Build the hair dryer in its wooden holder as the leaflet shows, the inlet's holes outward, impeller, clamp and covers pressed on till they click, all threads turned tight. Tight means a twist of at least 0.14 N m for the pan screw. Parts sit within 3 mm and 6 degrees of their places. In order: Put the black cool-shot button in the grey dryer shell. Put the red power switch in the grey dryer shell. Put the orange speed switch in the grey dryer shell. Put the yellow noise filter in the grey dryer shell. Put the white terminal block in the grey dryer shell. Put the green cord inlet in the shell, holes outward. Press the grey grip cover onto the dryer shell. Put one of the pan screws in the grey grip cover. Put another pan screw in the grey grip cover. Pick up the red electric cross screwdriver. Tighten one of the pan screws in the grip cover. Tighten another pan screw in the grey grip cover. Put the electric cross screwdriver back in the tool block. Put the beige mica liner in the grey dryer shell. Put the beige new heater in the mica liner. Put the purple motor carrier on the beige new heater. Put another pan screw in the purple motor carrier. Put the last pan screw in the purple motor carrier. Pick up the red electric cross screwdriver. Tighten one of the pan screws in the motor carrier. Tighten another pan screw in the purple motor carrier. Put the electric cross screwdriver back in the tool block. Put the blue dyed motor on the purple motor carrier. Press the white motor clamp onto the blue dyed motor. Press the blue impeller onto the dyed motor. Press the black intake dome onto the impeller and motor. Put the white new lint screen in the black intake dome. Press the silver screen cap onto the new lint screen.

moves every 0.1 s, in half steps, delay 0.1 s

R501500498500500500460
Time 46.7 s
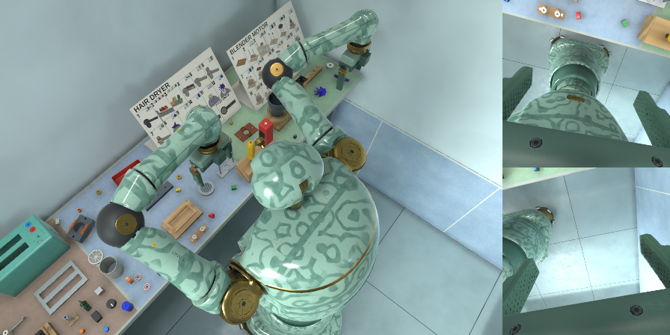C559 R578724471500600500563500578110e515689442 L469719378500600500564500577110e431662316

R487508500500490500460 L491504489
R466522503500472500460 L475512476
R439538503500450500460 L453522460
R414554505500432500461 L430532443
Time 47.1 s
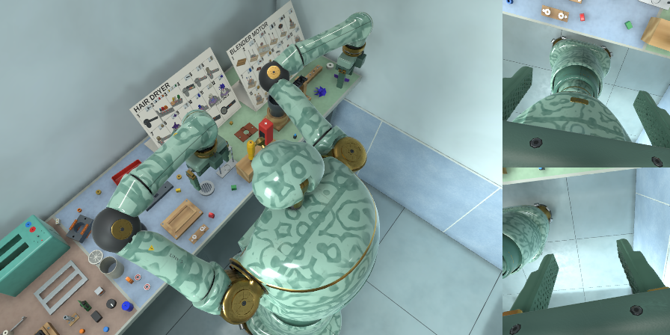C559 R573728472500600500551500586049e512690440 L465721375500600500564500577110e429663313

R398564505500420500500 L420538431
R394568504500416500500 L417540428
R397566506502416501500 L417540428
R400566506502418501500 L415540427
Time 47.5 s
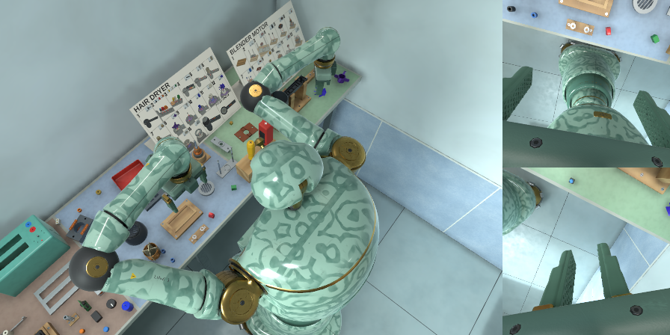C559 R551742473501600499494501600025e498697428 L448729361500600501564499577110e419671297

R414556505502428501500 L419538428
R432544502500444500500 L424536432
R448534503500458500500 L435530444
R455532503502464501500 L450524457
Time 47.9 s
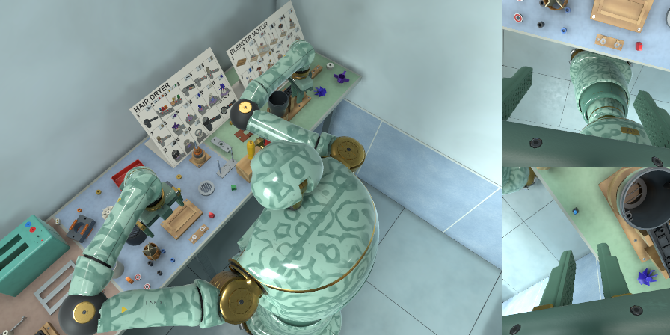C559 R534754474501600500447501585025e491705417 L431737346500600501564499577110e413683277

R459532505500466503500 L461518466
R461534503500466500500 L464518469
R465534504500470500500e492546485 L465520470
R472534502502478501500e497584492 L467522471
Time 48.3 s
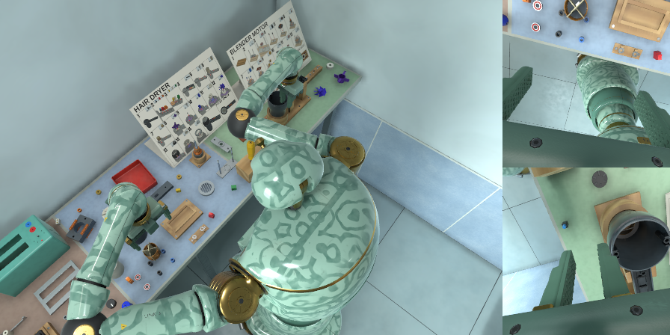C559 R524761474500600500427501568025e488709413 L422742339500600500564500577110e413690267

R483526501502486501500e501578496 L471526475
Re501540498 L477528480
L486520485
R501500498 L495510493
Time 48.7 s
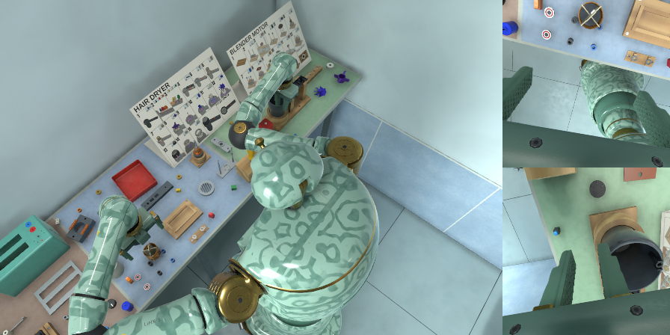C559 R521766475500600500421500562025e488722412 L416748334500600500564500577110e413695262

hold
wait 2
R500498500
hold
L501496498
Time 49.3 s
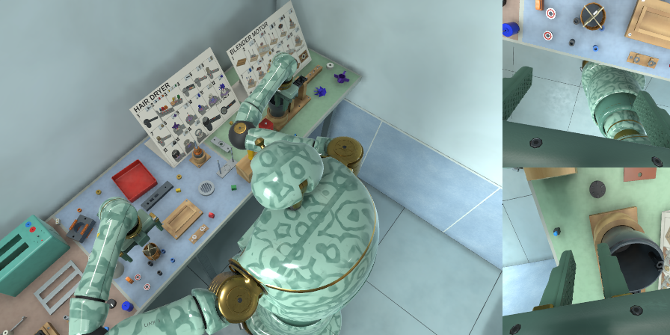C559 R521766475500600500421500562025e488722412 L415748334500600500564500577110e413696261

hold
hold
hold
B495498499
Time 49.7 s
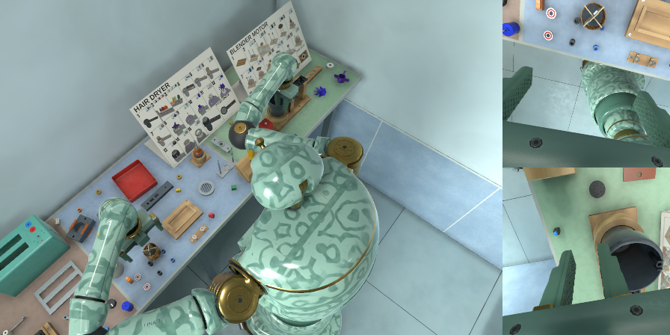C559 R521766475500600500422500562025e488722412 L415748334500600500564500577110e414696261

B483493497
B471488494
B466486493
B471489494
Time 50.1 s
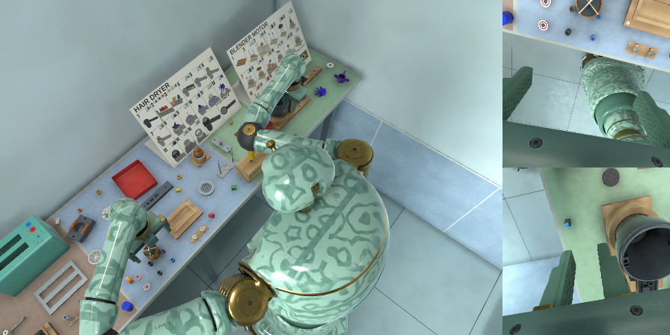C559 R532766472500600500422500563025e495722410 L424748333500600500565500576110e420696260

B484494497
hold
hold
L499500502
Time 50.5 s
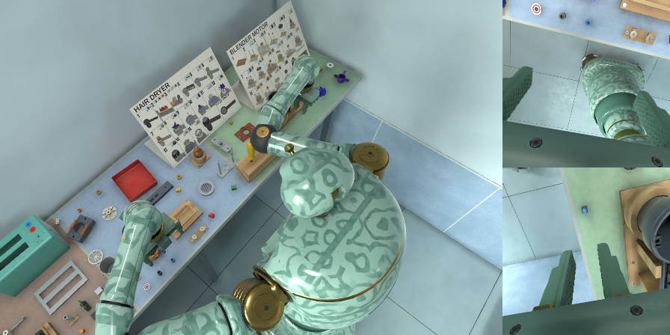C559 R539766470500600500423500564025e505722408 L430748331500600500565500576110e427696259

hold
hold
hold
R500522500
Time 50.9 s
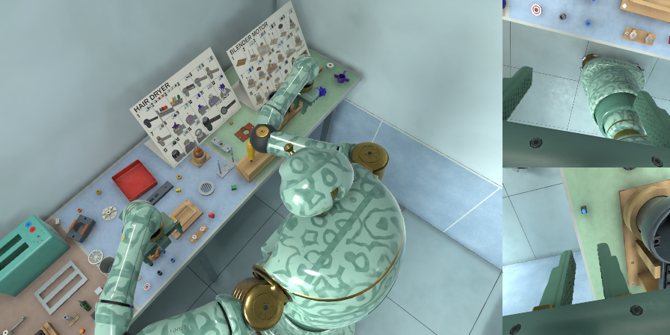C559 R539766470500600500423500564025e504722408 L430748332500600500565500576110e427696259

R500546500
R500572500
R500586500
R502578501
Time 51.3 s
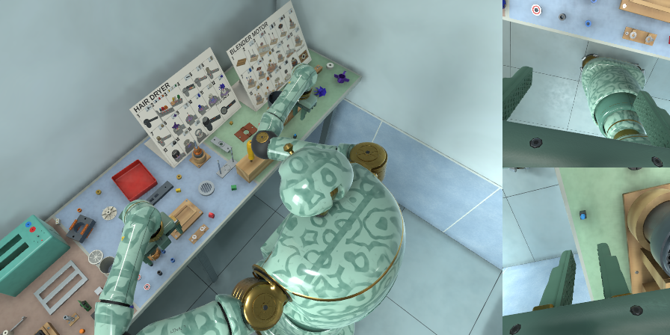C559 R539777470500600500423500564025e505730407 L430748332500600500565500576110e427696259

R502556501
R501528498
R501508498
hold
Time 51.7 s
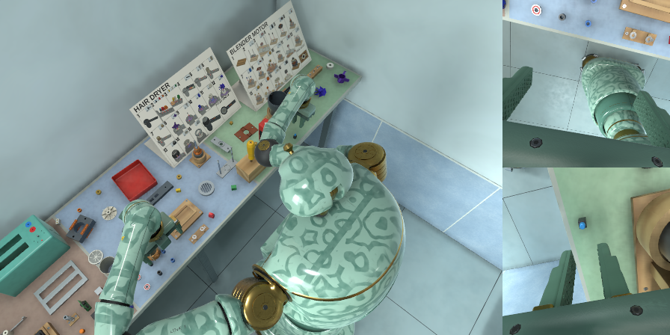C559 R539788470500600500423500564025e508740406 L430748332500600500565500576110e427696259

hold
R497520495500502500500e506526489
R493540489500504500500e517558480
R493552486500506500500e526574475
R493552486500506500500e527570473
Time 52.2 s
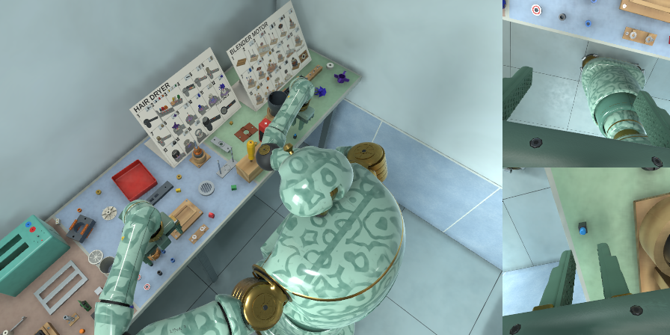C559 R538792469500600500424500565025e509746404 L430748332500600500565500576110e427696259

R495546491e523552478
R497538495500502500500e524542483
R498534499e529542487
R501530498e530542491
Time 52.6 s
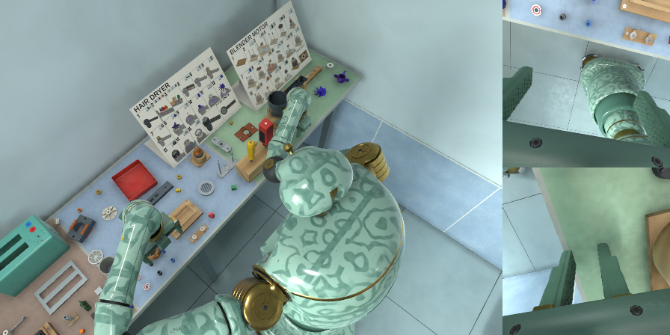C559 R536802467500600500426501567025e515758399 L430748332500600500565500576110e427696259

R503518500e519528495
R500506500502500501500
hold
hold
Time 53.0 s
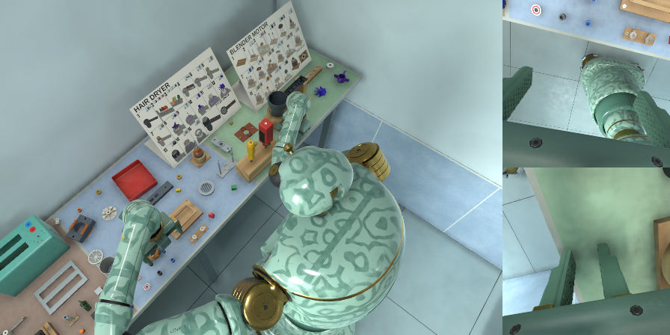C559 R537807467500600500426500567025e519764398 L430748332500600500565500576110e427696259

hold
hold
R501480498
R501464498
R500458500
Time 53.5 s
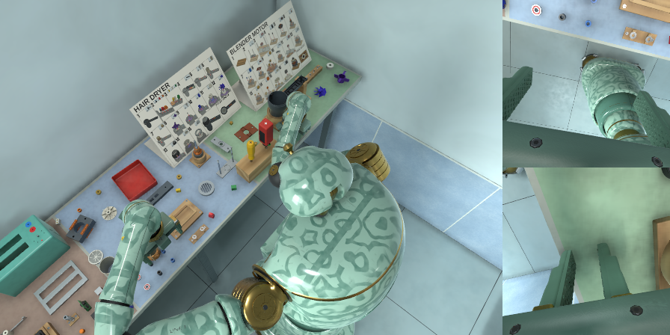C559 R537805467500600500426500567025e518763398 L430748332500600500565500576110e427696259

R500454500
R503436500498502499500
R509418505500508500500
R528408520500524500500
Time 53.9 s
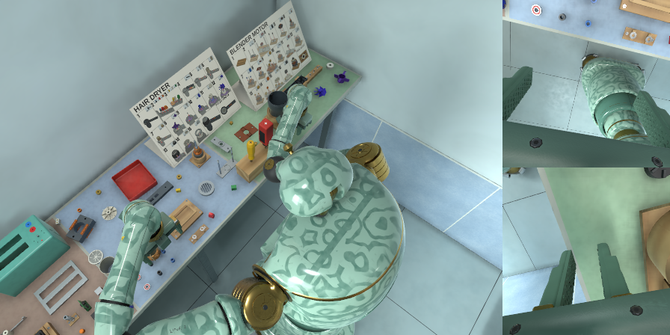C559 R537794467500600500426500568025e514756401 L430748332500600500565500576110e427696259

R549414538500542500500
R569438557499560502500
R586466568497574500500
R592484573500580500500e563492593
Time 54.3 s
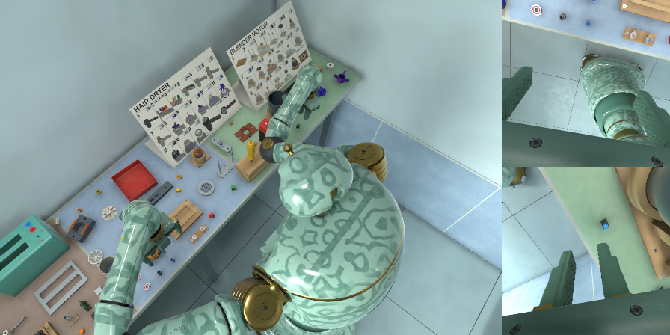C559 R546777475500600500449500586025e513743415 L430748331500600500565500576110e427696259

R592490573501582498500e567488586
R592490573501582498500e575488582
R592492573503582500500e581488577
R591494575503580500500e592494568
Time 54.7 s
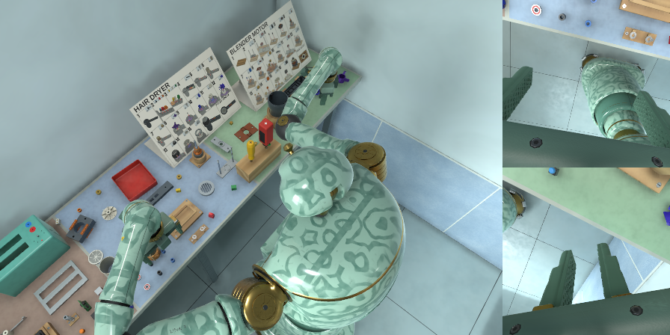C559 R566774491501600499507501600025e528740434 L430748332500600500565500576110e427696259

R586494568503576500500e593488561
R569494554503560500500e578490544
R548496539503542500500
R525498520503522500500
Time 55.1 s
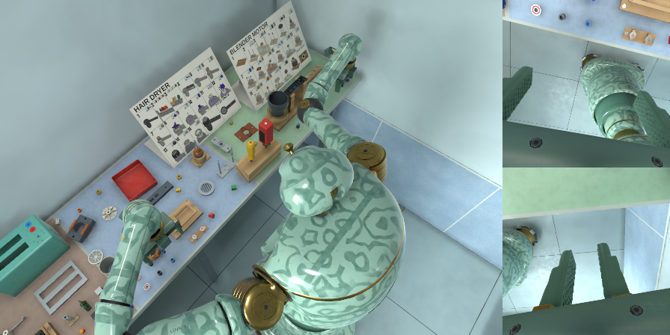C559 R583773505500600499558501582025e546737447 L430748332500600500565500576110e427696259

R508500506
hold
hold
R500500500500500500500 B501503500
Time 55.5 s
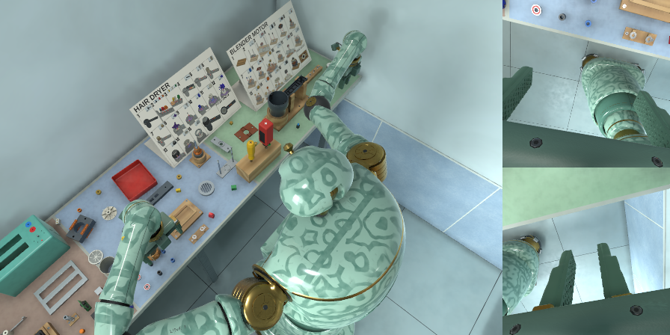C559 R587773508500600500566500576025e551738449 L430748332500600500565500576110e427696259

R500500500 B504513500
B508526500
B512539500
B515549500
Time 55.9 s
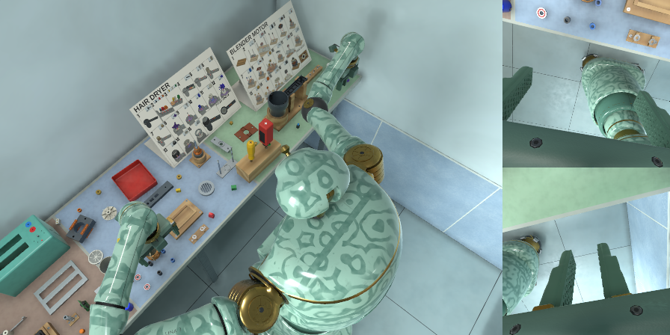C559 R582773505500600500566501575025e546738446 L426748329499600500565501576110e422696256

B517555499
B517558499
B517558499
B516553500
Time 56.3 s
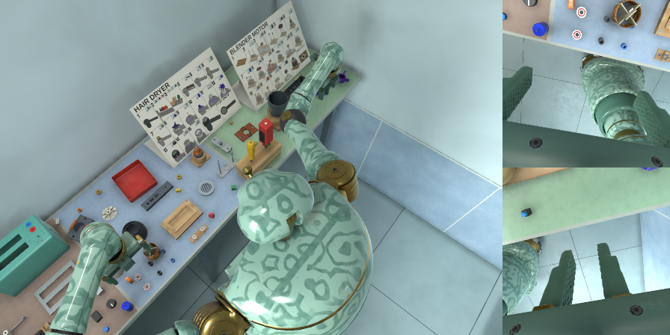C559 R562773492500600500566500575025e526738433 L405748316500600500566500576110e402696243

B514545500
B511535500
B507522500
hold
